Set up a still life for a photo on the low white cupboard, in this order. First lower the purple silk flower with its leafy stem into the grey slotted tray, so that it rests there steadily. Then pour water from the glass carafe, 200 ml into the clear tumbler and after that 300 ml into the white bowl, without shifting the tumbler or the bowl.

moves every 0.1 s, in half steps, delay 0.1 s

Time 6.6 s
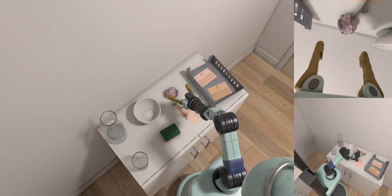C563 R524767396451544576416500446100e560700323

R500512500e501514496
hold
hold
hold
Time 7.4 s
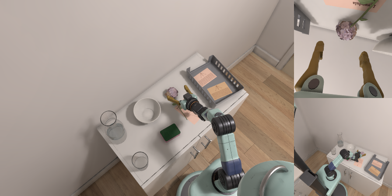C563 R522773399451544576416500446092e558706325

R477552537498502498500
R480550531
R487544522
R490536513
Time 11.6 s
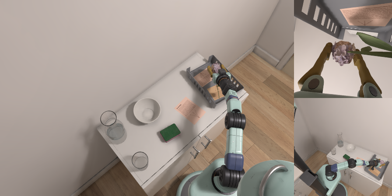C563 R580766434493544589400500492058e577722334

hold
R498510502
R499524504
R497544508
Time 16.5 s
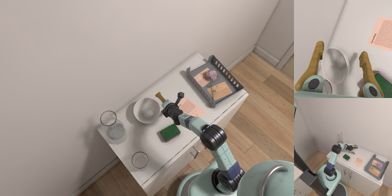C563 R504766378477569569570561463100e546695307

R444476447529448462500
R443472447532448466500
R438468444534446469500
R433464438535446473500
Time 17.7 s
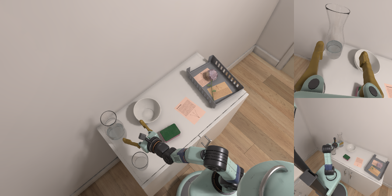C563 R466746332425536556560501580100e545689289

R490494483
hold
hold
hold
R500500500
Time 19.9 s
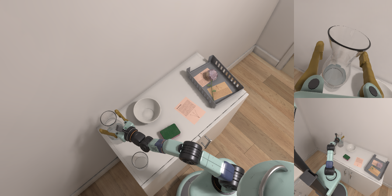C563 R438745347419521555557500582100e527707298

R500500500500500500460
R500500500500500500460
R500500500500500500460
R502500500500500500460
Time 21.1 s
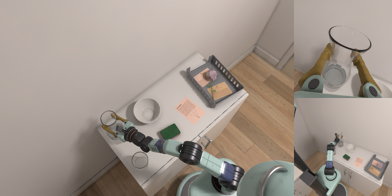C563 R438745347419521555557500582053e527707298

R500492500
R502484498498500502500
R507474489495500505500
R511466476491498509500
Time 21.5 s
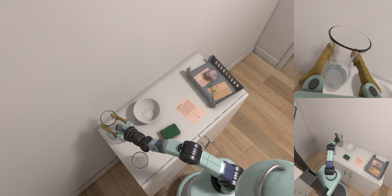C563 R438744347419522555557502582053e528705298

R517464463485498512500
R522466453480500517500
R525474444476500519500
R526486438473500522500
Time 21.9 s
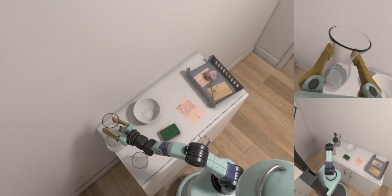C563 R442738337417521551555520581053e533699294

R526494436472500520500
R526500436470500520500
R528504438471500522500
R528508438471500522500
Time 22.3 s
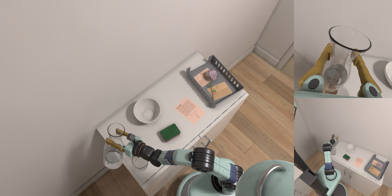C563 R447739323413519546549545575053e536694288

R528512436468500520500
R526516436468500520500
R526520436469500522500
R528522436469498522500
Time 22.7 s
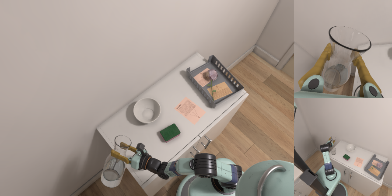C563 R452744310411515543541566563053e536694283

R528524436466498521500
R526526440466500521500
R523528446466500521500
R520530455466498521500
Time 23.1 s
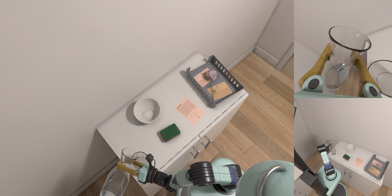C563 R457751297409511539530583547053e532697277

R516530466468500520500
R511530476472500518500
R507526489476500513500
R503522496481500511500
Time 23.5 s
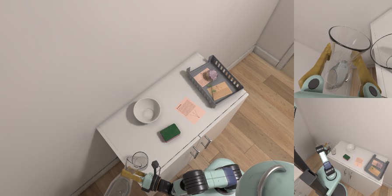C563 R459758291407508537520593532053e527704272

R502516500487500508500
R504510499
R504500501493500505500
hold
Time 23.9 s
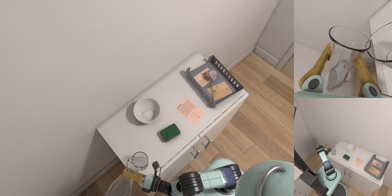C563 R459761291407507537518594529053e525707272

hold
R502496500
hold
R504494499489500508500
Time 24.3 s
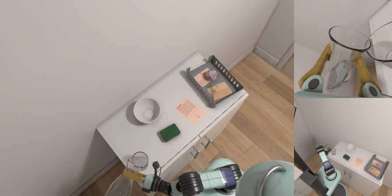C563 R459761291407507537518594529053e525707272

R504494501481500511500
R504494503480500513500
R504496503481500513500
R504496503481500513500
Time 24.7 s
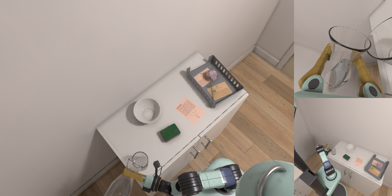C563 R460761292407505536512597519053e524708272

R504494503480500513500
R505492505480500513500
R505488505481500513500
R504490503485502510500
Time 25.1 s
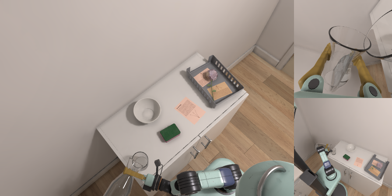C563 R460761292406502535506599509053e523709273

R504490501489502508500
hold
R502494500493500505500
R502494502493500505500
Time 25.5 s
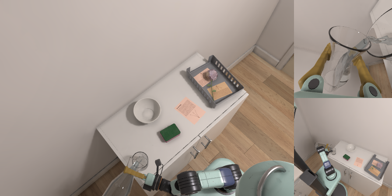C563 R460760293407501536504600506053e523709273

hold
R504494501493500505500
R504494499491500505500
R504494499
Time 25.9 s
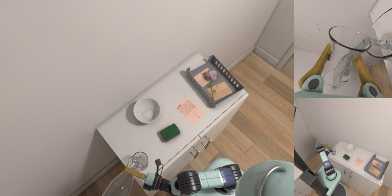C563 R460760293407501536503600505053e523709273

R502494502493500505500
R502494502493500505500
R502494502493500505500
R504494501493500505500
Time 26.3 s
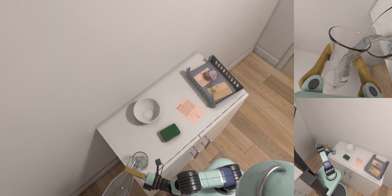C563 R460760293406501535502600503053e523708273

R504494501491500507500
R504494501489500508500
hold
R502494502491500505500
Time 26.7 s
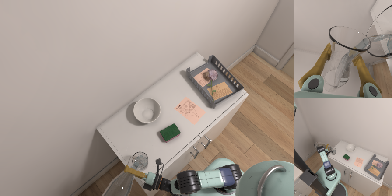C563 R461759293406500535500600500053e523709274

hold
R502494500493500505500
R504494499493500505500
R504494501493500505500
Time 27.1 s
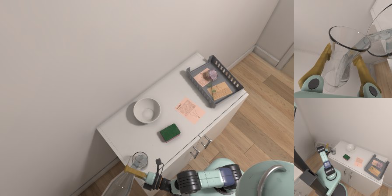C563 R461759293406500535499600498053e523709274

hold
R502496500498502502500
R500498498502500498500
R499500494509500495500
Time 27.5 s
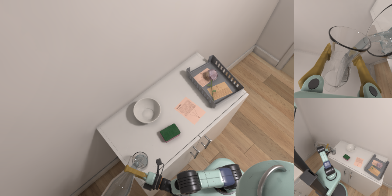C563 R460759293407500536501600501053e523709273

R499500494513500492500
R499498494515498490500
R499496496515498490500
R501494496515500492500
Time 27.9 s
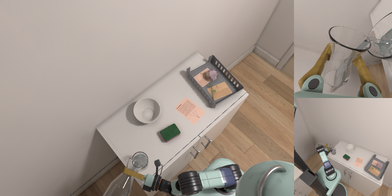C563 R460760292407504536511598516053e524707273

R501492496513500492500
R502486498507500495500
R502480500
hold
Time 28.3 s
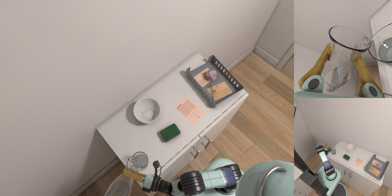C563 R460758291407507536517595525053e526704272

R502492500
hold
hold
hold
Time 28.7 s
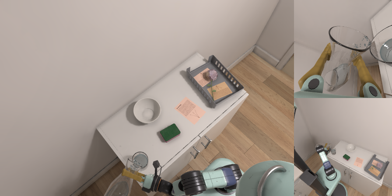C563 R460758291407506536516595525053e527704272

hold
R504494501
R504492501
hold
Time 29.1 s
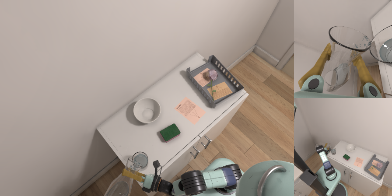C563 R460757291407506536516595525053e527704273

hold
hold
hold
hold
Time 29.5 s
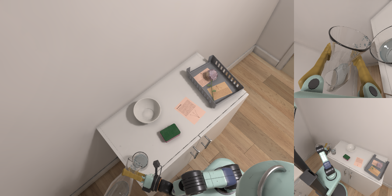C563 R460757291407506536516595525053e527704273

hold
R502500502491500507500
R501504504483500510500
R503508504481500513500
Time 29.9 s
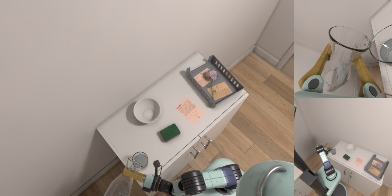C563 R460758292407505536514597521053e526705273

R504508503481500513500
R504508503481500511500
R504504503481500511500
R504498503483500510500
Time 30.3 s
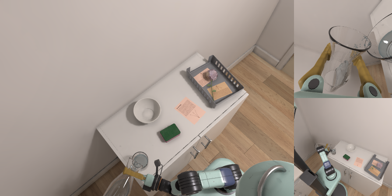C563 R460760292407502535507599511053e523709273

R504492503483500510500
R504488503481500511500
R504488503483500510500
R503490504489502508500
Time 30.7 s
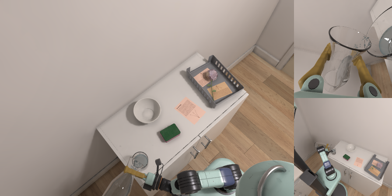C563 R461759293406501535501600501053e523708274

R503494504493502505500
hold
hold
hold
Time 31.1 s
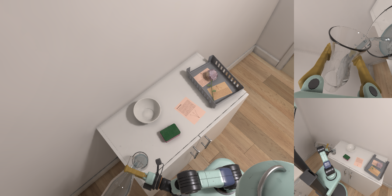C563 R461759293407500536501600500053e523708274

R502498498498500502500
R499498496508500497500
R499498494515498492500
R499496494515498490500
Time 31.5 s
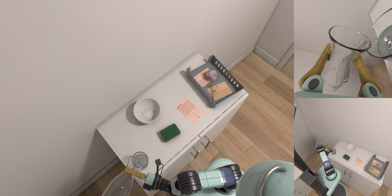C563 R460760293407502536505599509053e524708273

R499496496515500490500
R499494496517500490500
R501492496515500492500
R502486498506500497500
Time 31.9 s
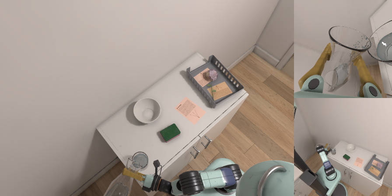C563 R460759292407506536516596525053e525706272

R502480500
R502484502494500503500
hold
R502496500
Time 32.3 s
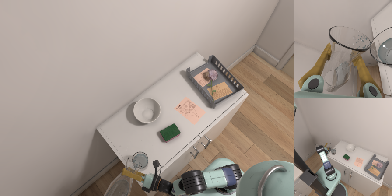C563 R460757292407507536517595526053e527704273

hold
hold
hold
hold
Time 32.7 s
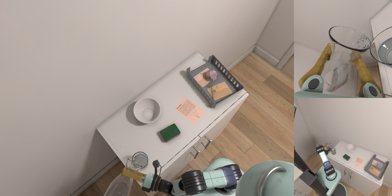C563 R460757292407507536517595526053e527704273

hold
hold
R503492508
R504490518
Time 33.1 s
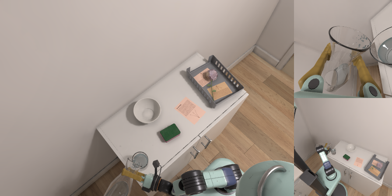C563 R460757292407507536517595526053e527704273

R506484533
R509480549495502505500
R511476567
R513474579493504507500
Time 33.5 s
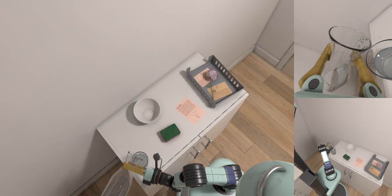C563 R461754302407507536517595526053e529701281

R514472587
R514474591493504505500
R516478593
R516484593495504505500
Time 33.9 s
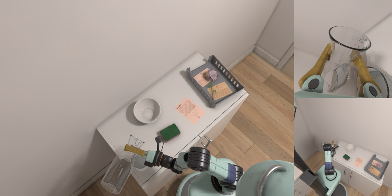C563 R463750321407506537516596524053e534698294

R514492593493504505500
R514498593493504505500
R514506591493504505500
R514516587
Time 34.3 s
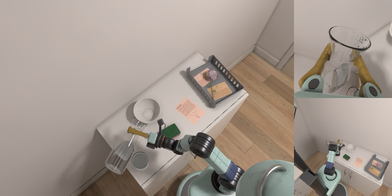C563 R466750341408506538515596522053e537700306

R512526577495504505500
R513536565493504505500
R510538547493504505500
R506534531
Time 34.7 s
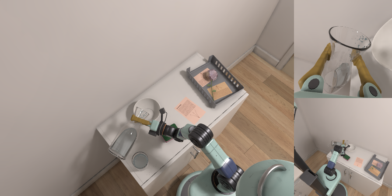C563 R468757356408505539514597521053e537709316

R504524514
R503516504
R502506498
hold
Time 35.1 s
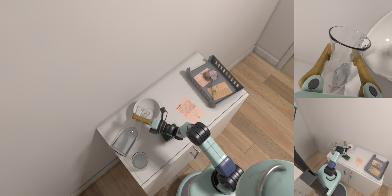C563 R468762358408505540514597521053e537713318

hold
hold
hold
hold
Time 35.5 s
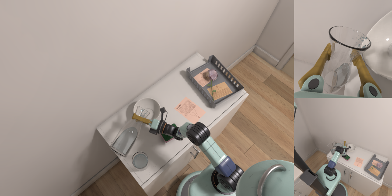C563 R468762358408505540514597520053e537713318

R502496498
hold
hold
hold
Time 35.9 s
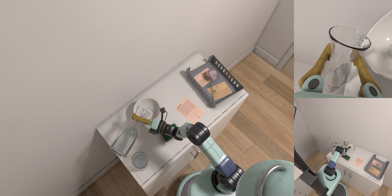C563 R468762358408505540514597520053e536713318

R504498501487500508500
R504500503481500513500
R504500503480500515500
R504500503481500513500
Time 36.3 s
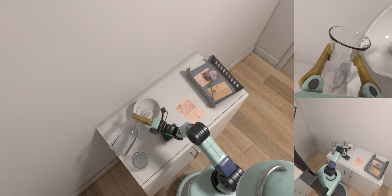C563 R468763358408503539508599512053e536714319

R504502503481500513500
R506502503481500513500
R506498503481500513500
R504494503481500513500
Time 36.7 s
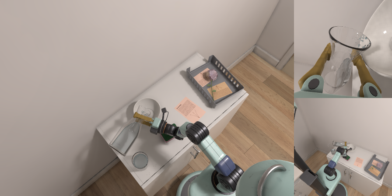C563 R469764359408501539501600501053e537716321

R504492501487500510500
R504494499493500505500
R502496500495500505500
R502494500493500505500
